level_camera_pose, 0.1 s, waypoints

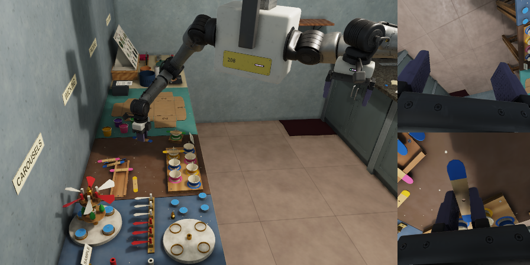R -265 878 1361, 0 100 0, 32 0 95, 20. L 432 373 824, 0 100 0, -88 0 47, 94. Base. Camera 1000, 1 53 85, 100 -3 0
R434720590500600500532500595020 L608593456500600500412500547094 B500500500

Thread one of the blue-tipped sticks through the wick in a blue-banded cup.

R451719579500600500515500599016 B501500500
